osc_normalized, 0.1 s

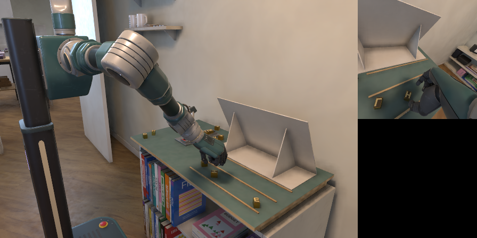R 410 -433 127, 26 20 -95, 64 -77 1, 27, tips 15 18 124, 15 76 125, 6 44 74, -10 40 66, -21 40 59. Base. Camera -161 -1015 569, 55 77 -32, 81 -58 -1

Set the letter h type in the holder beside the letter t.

[0.004, 0.001, -0.036, 0.002, 0.002, 0.015, 0.43, 0.000, 0.000, 0.000, 0.000, 0.000, 0.000, 0.000, 0.000, 0.000, 0.000, 0.000, 0.000, 0.000, 0.000, 0.000, 0.000, 0.000, 0.000]
